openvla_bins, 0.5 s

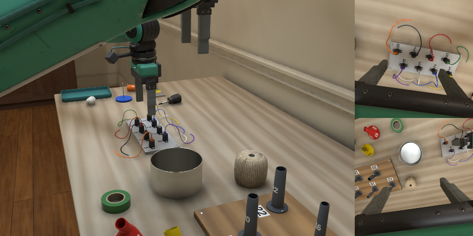R 34 -157 769, 1 93 37, -25 -36 90, 110. L -90 -40 1047, 1 93 37, -35 -34 87, 110. Camera 473, -1 -93 -37

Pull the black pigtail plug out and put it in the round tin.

128 128 128 128 128 128 255 128 144 134 129 130 127 162
